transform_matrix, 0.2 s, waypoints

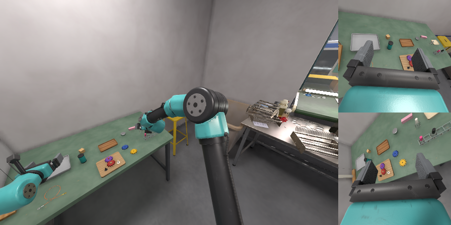R 744 -159 292, 82 28 -50, 9 -93 -37, 94. L 646 341 298, 98 -3 -21, -1 -100 10, 94. Camera 52 -39 769, 80 -38 -47, -43 -90 0
right matrix: 0.565 0.092 0.820 0.744 -0.256 -0.925 0.280 -0.159 0.785 -0.368 -0.499 0.292; gripper: 0.094
left matrix: 0.215 -0.010 0.977 0.646 0.093 -0.995 -0.030 0.341 0.972 0.097 -0.213 0.298; gripper: 0.094

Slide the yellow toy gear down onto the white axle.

right matrix: 0.651 0.282 0.705 0.769 0.008 -0.931 0.365 -0.128 0.759 -0.232 -0.609 0.235
left matrix: 0.215 -0.010 0.977 0.646 0.093 -0.995 -0.031 0.341 0.972 0.097 -0.213 0.297
